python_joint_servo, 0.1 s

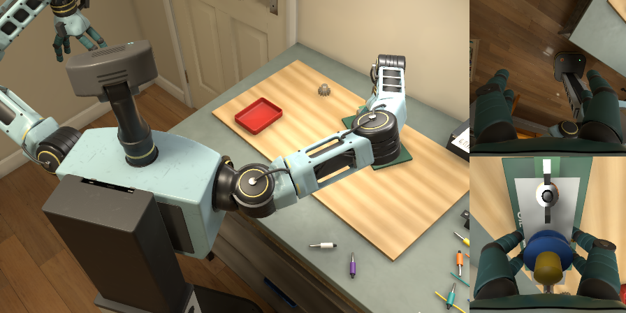R joints 109 56 -122 65 -74 80 61, 544 -460 60, 0 0 -100, -55 84 0, 51, tips 19 -33 130, 19 34 131, -19 34 131, -19 -33 131. L joints 164 63 -125 104 -53 116 -51, 353 317 347, 0 0 -100, 0 -100 0, 112, tips 19 66 131, 19 -66 131, -19 -66 131, -19 66 131. Torso joints 659. Base. Camera -454 -433 1033, 61 27 -75, 31 -95 -9
right.servo_j([1.899, 0.983, -2.131, 1.126, -1.287, 1.397, 1.060])
right.gripper.move(0.051)
right.move_thumb(0.019, -0.033, 0.130)
right.move_index(0.019, 0.034, 0.131)
right.move_middle(-0.019, 0.034, 0.131)
right.move_ring(-0.019, -0.033, 0.131)
left.servo_j([2.862, 1.106, -2.177, 1.807, -0.918, 2.017, -0.890])
left.gripper.move(0.112)
left.move_thumb(0.019, 0.066, 0.131)
left.move_index(0.019, -0.066, 0.131)
left.move_middle(-0.019, -0.066, 0.131)
left.move_ring(-0.019, 0.066, 0.131)
torso.move(0.659)
base.move(0.000, 0.000, 0.000)

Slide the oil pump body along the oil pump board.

right.servo_j([1.980, 1.068, -2.134, 1.300, -1.337, 1.424, 1.109])
right.gripper.move(0.036)
right.move_thumb(0.019, -0.002, 0.119)
right.move_index(0.019, -0.013, 0.108)
right.move_middle(-0.019, -0.014, 0.109)
right.move_ring(-0.019, 0.013, 0.110)
left.servo_j([2.877, 1.130, -2.176, 1.826, -0.921, 2.027, -0.884])
torso.move(0.660)
